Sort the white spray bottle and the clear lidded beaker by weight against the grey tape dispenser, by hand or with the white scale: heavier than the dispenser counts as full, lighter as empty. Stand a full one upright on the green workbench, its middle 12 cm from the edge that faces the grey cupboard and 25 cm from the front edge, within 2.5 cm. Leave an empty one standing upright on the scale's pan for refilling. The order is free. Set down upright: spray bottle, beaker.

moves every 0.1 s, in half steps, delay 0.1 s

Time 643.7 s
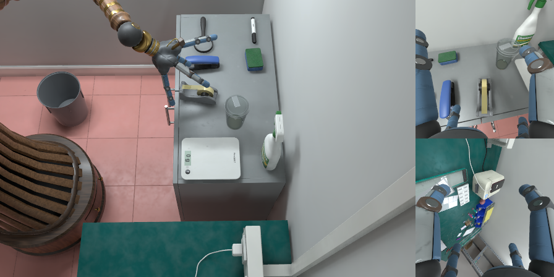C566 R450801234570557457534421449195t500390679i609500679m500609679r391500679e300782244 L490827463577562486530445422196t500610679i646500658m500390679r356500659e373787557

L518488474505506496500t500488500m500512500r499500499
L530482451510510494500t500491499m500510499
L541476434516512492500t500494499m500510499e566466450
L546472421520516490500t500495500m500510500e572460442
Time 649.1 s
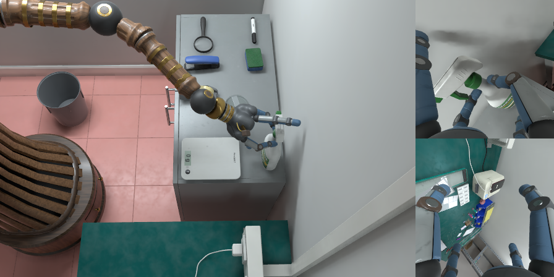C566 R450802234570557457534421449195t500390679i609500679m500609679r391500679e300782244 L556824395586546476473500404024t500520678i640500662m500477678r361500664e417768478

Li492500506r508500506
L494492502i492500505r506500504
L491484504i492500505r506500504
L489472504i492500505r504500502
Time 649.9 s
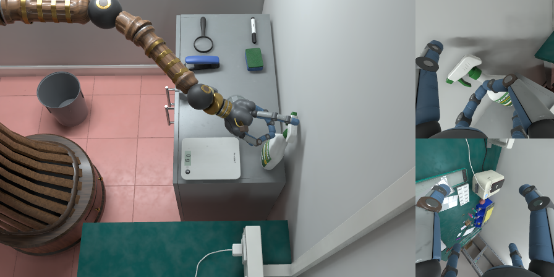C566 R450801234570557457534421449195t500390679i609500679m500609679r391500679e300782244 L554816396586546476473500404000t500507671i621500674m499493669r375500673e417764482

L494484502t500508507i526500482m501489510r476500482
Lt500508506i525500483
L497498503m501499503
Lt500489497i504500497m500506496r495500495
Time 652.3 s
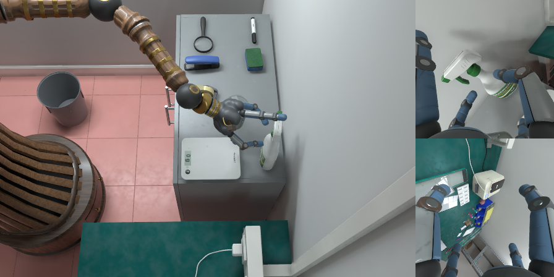C566 R450802234570557457534421449195t500390679i609500679m500609679r391500679e300782244 L545820399586546476473500404061t500540679i644500660m500459679r354500658e416767492

L512502497t500499500i502500498
L529508493t500495500m500505500
L535510491
L533508491499500498500m500505500
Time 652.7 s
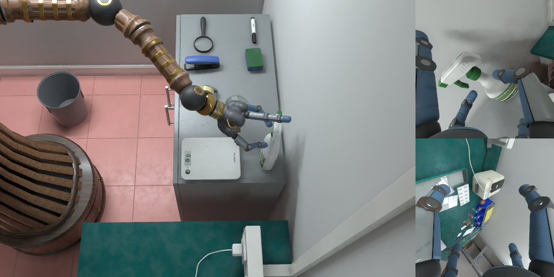C566 R450801234570557457534421449195t500390679i609500679m500609679r391500679e300782244 L550822397586546476473500404056t500537679i643500660m500462679r354500658e416767488

L528506493t500495498i502500498m500506498r501500501
L520504496t500499500i503500497m500501500r500500499
L510500498t500501500i504500496r500500499
Lr499500499
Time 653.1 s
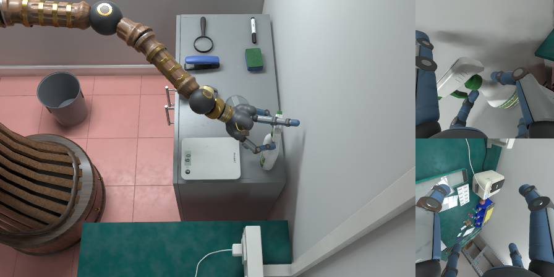C566 R450802234570557457534421449195t500390679i609500679m500609679r391500679e300782244 L556824395586545476473500404048t500534678i642500661m500466678r355500658e417769478

L497498503
hold
Lt500498500i504500497m500502500
Lt500496500m500505500
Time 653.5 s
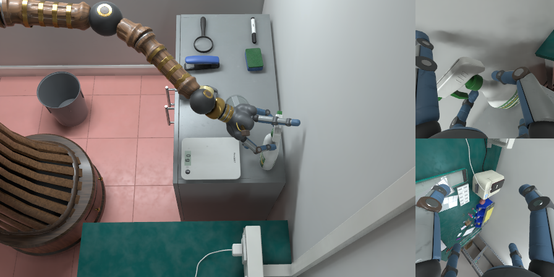C566 R450801234570557457534421449195t500390679i609500679m500609679r391500679e300782244 L556824396586545476473500404050t500535679i643500660m500465679r354500657e417769478

L496498501t500496500
Lt500496500m500505500
Lt500496500m500505500
Lt500496500m500505500
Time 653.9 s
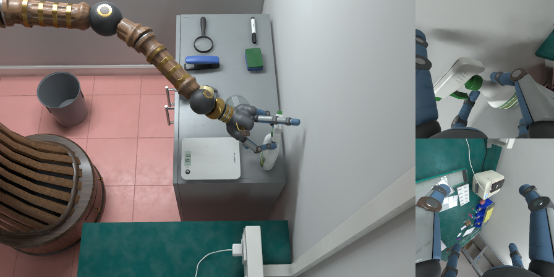C566 R450801234570557457534421449195t500390679i609500679m500609679r391500679e300782244 L556824395586545476473500404038t500529679i646500658m500471679r354500657e417769478

Lt500496500m500505500
Lt500496500m500505500
Lt500496500m500505500
Lt500496500m500502500
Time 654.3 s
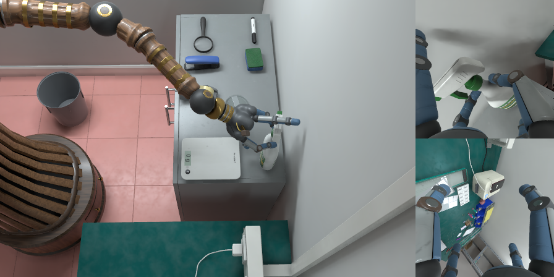C566 R450801234570557457534421449195t500390679i609500679m500609679r391500679e300782244 L556824396586545476473500404029t500525679i646500658m500476679r354500657e417769478

Lt500500499
Lt500491495i497500503m500516492r503500503
Lt500482489i493500506m500529482r507500506
Lt500475484i493500506m500538473r507500506
Li492500506m500536475r508500506
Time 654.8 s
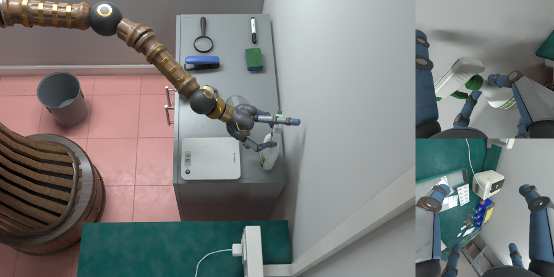C566 R450802234570557457534421449195t500390679i609500679m500609679r391500679e300782244 L556824396586545476473500404024t500522678i642500661m500479678r358500661e417769478

Lt500476485i492500506r508500506
L496496501i492500506r508500506
L494486502t500477486i492500505r508500505
L491476504i492500505r508500505
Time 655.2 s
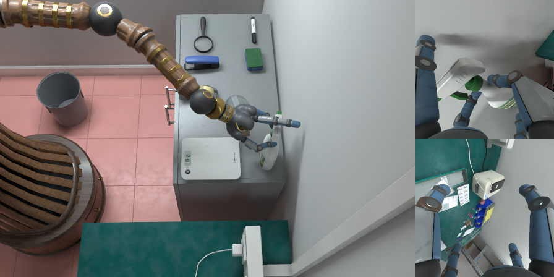C566 R450801234570557457534421449195t500390679i609500679m500609679r391500679e300782244 L556824395586545476473500404023t500522677i634500668m500479678r366500667e417769478

L491464506i493500504r508500505
L490458506i492500504r508500505
L487456505r507500504
L486462503i494500503m503536475
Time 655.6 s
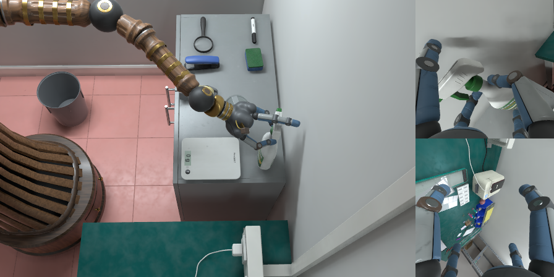C566 R451802234570557457534421449195t500390679i609500679m500609679r391500679e300782244 L555819396586545476473500404023t500522677i624500673m498479678r376500673e417766481

L491472504i494500503
L495480504
L495486504r502500501
Le501492491
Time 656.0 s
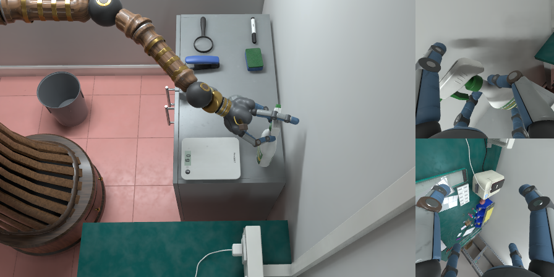C566 R450802234570557457534421449195t500390679i609500679m500609679r391500679e300782244 L554813396586545476473500404023t500522677i617500677m499479678r380500676e417763484

hold
hold
hold
L485486506
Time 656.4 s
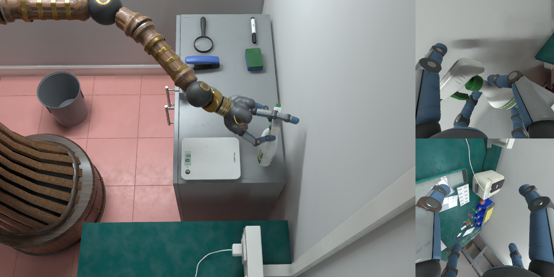C566 R451802234570557457534421449195t500390679i609500679m500609679r391500679e300782244 L554813396586545476473500404023t500522677i616500677m499479678r381500676e417761484

L471478509
L457474504
L444474494
L433480477500504500500
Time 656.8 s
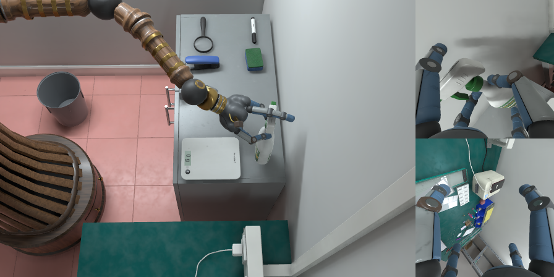C566 R451802234570557457534421449195t500390679i609500679m500609679r391500679e300782244 L549810397586545476473500404023t500522677i616500677m499479678r381500676e417760489

L424488461500508500500
L419496446500514500500
L417500438498518501500
L420504433498522501500e500498500
